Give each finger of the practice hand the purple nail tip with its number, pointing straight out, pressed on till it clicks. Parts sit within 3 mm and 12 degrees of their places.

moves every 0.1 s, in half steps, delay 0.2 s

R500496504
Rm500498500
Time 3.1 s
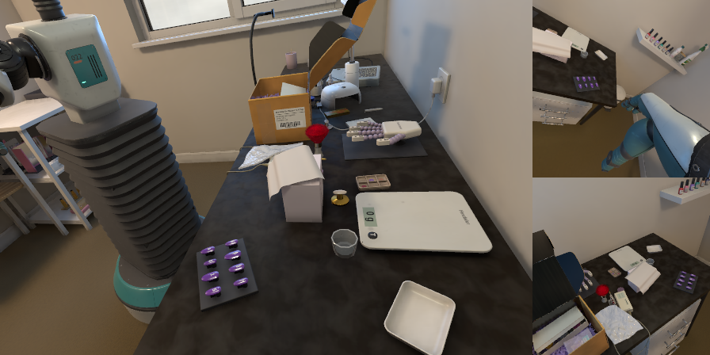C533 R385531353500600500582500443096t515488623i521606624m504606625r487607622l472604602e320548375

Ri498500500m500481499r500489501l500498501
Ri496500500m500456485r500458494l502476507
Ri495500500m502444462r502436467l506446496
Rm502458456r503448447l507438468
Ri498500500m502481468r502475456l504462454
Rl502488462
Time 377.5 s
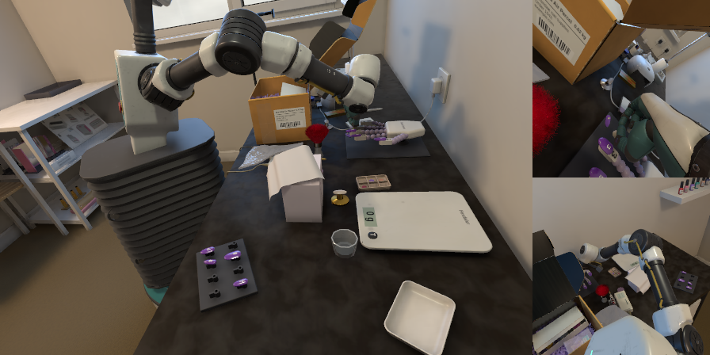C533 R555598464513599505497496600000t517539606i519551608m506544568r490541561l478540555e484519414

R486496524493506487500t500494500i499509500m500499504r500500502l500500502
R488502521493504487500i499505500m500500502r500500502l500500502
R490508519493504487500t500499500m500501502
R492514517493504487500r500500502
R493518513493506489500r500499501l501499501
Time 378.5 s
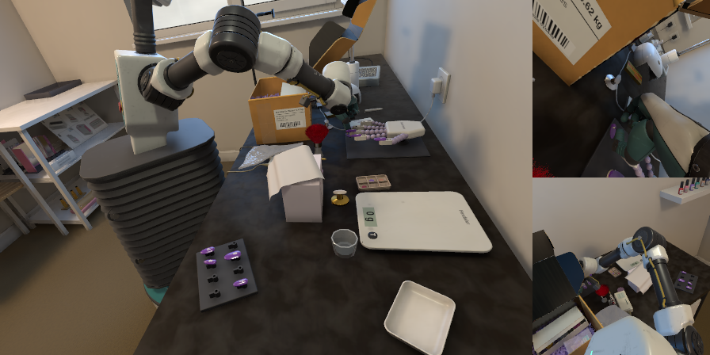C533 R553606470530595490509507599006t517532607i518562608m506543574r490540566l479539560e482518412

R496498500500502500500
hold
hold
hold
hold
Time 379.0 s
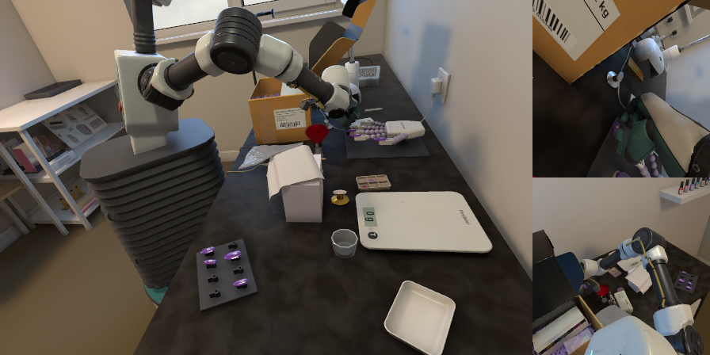C533 R553607469530595490511507599006t517532607i518562608m506543574r490540566l479539560e482518412

hold
R498500500
R500502500
R498504500
R498502500
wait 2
R496496500
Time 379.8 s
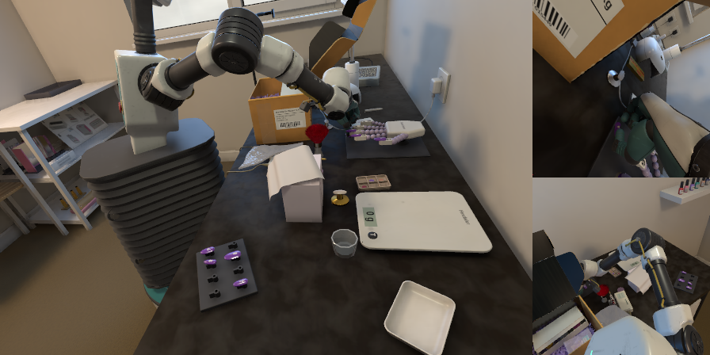C533 R553609470530595490511507599006t517532607i518562608m506543574r490540566l479539560e482518413

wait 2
Rt500505500i500496500
hold
Rt500504500i500496500
Ri500496500
Ri500496500
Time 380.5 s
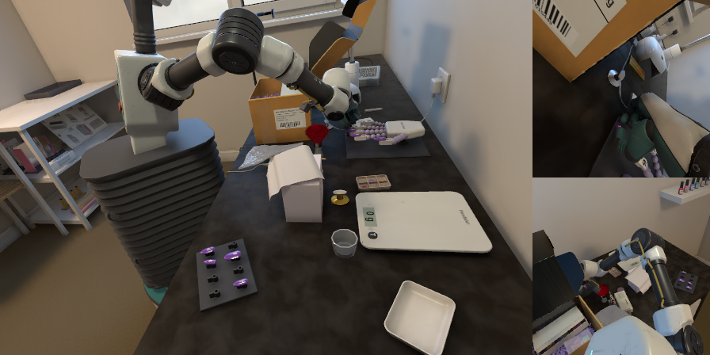C533 R553609470530595490511507599000t517537607i518559608m506543574r490540566l479539560e483518413

Rt500496500i501495500
Rt500498499i500499499
Rt501502498i501497497m500500498r500500498l500501498
Rt501505498i501496497m500500497r500500497l501500497
Rm500500497r500500497l501500497
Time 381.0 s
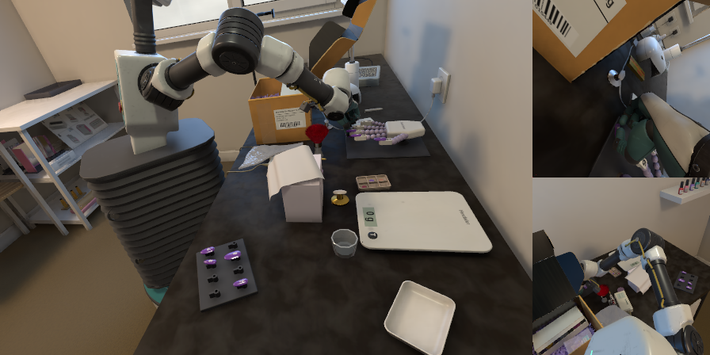C533 R553609470530595490511507599000t517535606i519555608m506543574r490540566l479539560e483518413

Rt500502501i500498501m500500502r500500502l500500502
Rt499498501i499502501
Rt500501500i500499500m500500501r500501501l500500501
Rt500504498i500496498m500500497r500500497l501500497
R496492500r500500497l501500497
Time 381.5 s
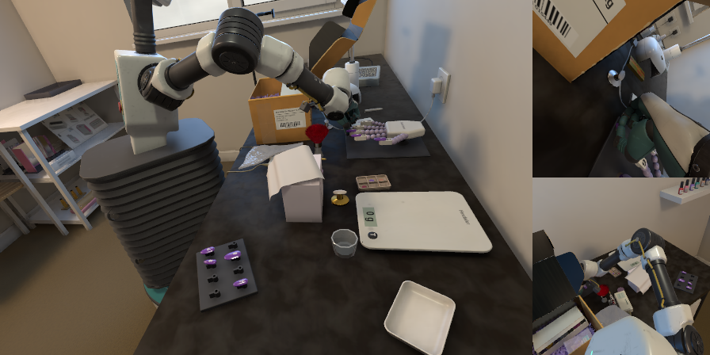C533 R553609470530595490511507599000t518538606i519553607m506543574r490540566l479539559e483518413

R496488500m500500497r500500497l501500497
R496488500m500500497r500500497l501500498
Rm500500497l500500498
Rm500500497r500500497l500500498
hold
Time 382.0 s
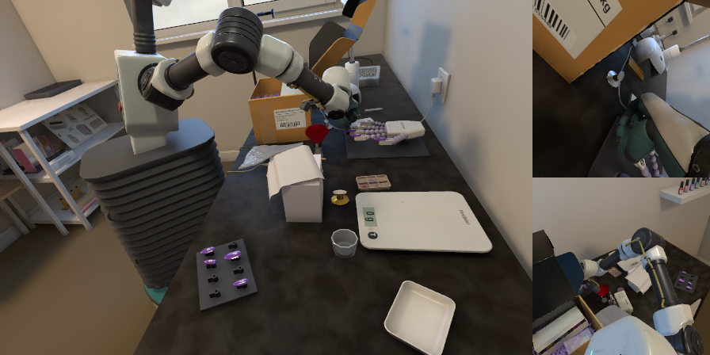C533 R553608470530595490511507599000t518538606i519552607m506544569r490540561l479539555e482518413

Rm500500497r500501497l500501498
hold
hold
R496486500m500501498r500501498l500501499
R496476500500500502500
R498468500
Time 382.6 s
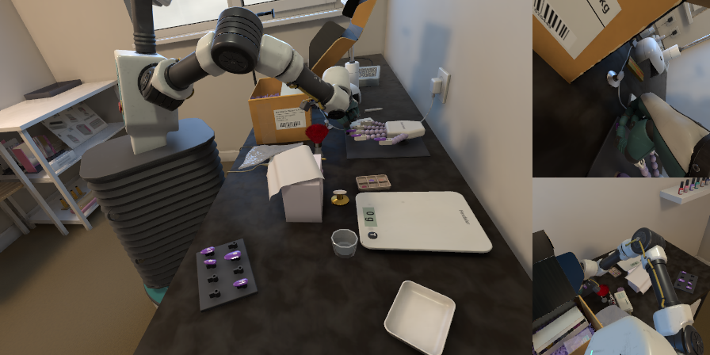C533 R553608470530595490511507599000t518538606i519552607m507544565r490541558l479540552e482518413

R498466500500500504500m500501499r499502499l500501499
R498464498500496504500
R499462494500490504500
R501464490500484504500
R502466486500480504500
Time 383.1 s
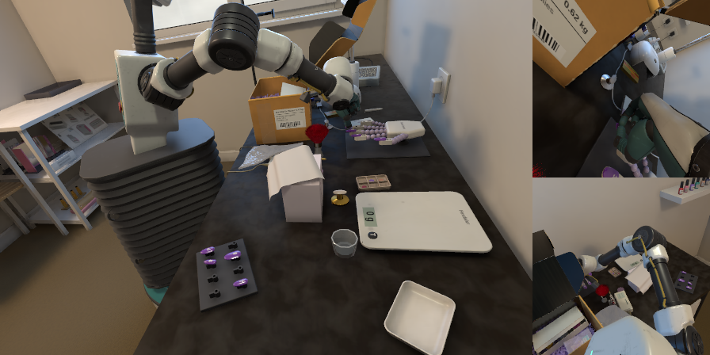C533 R553601470528596491510507599000t517538606i519552607m507545563r490543556l478542551e481516413

R500472482501476506500
R500478480499472506500
R497482476498468504500
R497484472498464504500
R495486470498462504500
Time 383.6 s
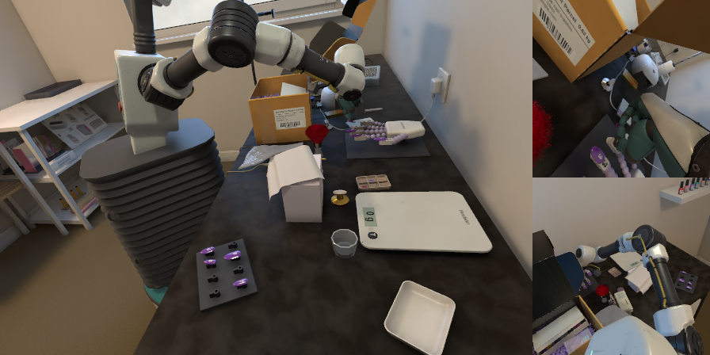C533 R554595466525597496491507599000t517538606i519552607m507545563r490543556l478542551e481515414

R497488468498460504500
R495490468498458502500
R493492471498460502500
R491494473498462500500
R489496473500462500500
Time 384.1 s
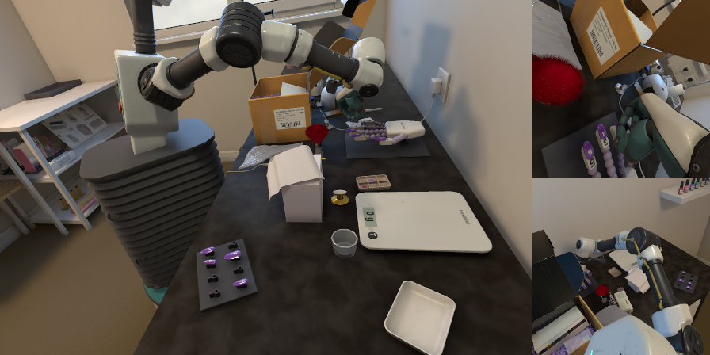C533 R554592458522597503459507591000t517538606i519552607m507545563r490543556l478542551e485516418

R489496473500462500500
R489498471500462500500
R489498471500462498500
R487498471502462498500
R487496473502462498500
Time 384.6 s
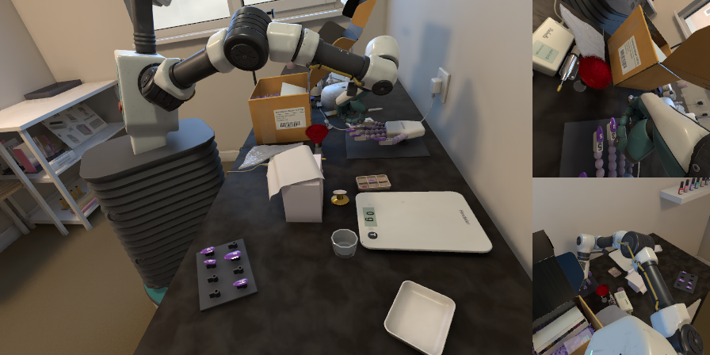C533 R552592451520597511429507570000t517538606i519552607m507545563r490543556l478542551e488520422

R487496473500462500500
R487496471500462500500
R485498471502462500500
R483500470504464498500
R483500470504462498500
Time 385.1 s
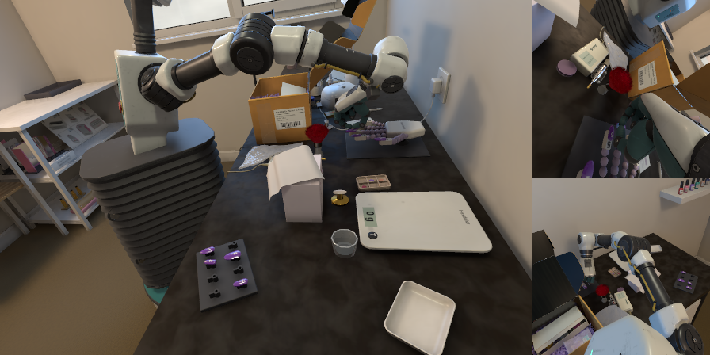C533 R549592444516597519410507542000t517538606i519552607m507545563r490543556l478542551e491523424

R480502468504462498500
R478506468504462500500
R476508468506464499500
R476510468506466499500
R476510468504468500500
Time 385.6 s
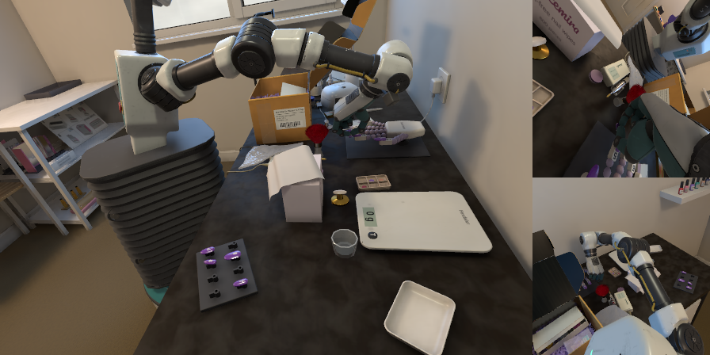C533 R546594437511596527401507514000t517538606i519552607m507545563r490543556l478542551e491524423

R479512472502470500500
R479516474500472500500
R477522474500472500500
R477526474500474500500
R477530476500476500500
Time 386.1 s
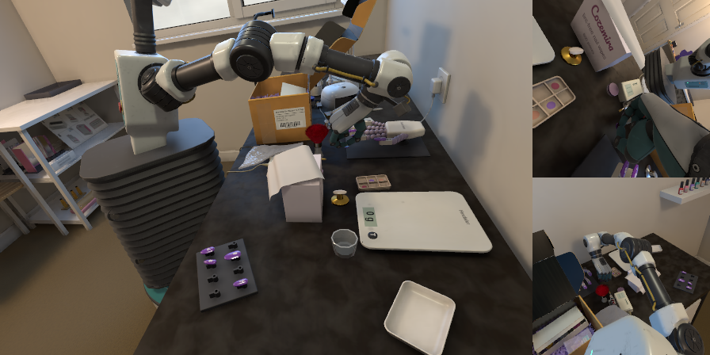C533 R540598428502595532402507484000t517538606i519552607m507545563r490543556l478542551e490526420

R482530482498482500500
R486528485498488500500
R491520493
R494516497
R496512500
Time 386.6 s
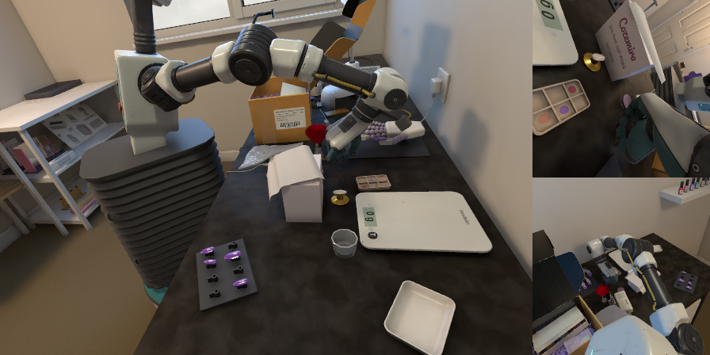C533 R537606423496595532405507469000t517538606i519552607m507545563r490543556l478542551e489527419

R496510500
R496504500
hold
hold
hold
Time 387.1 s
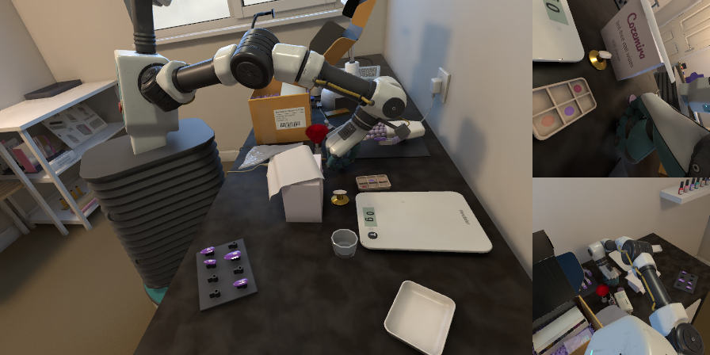C533 R536610423496595531405507468000t517538606i519552607m507545563r490543556l478542551e490529419

hold
R498498502
hold
R496498500
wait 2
Ri501497499
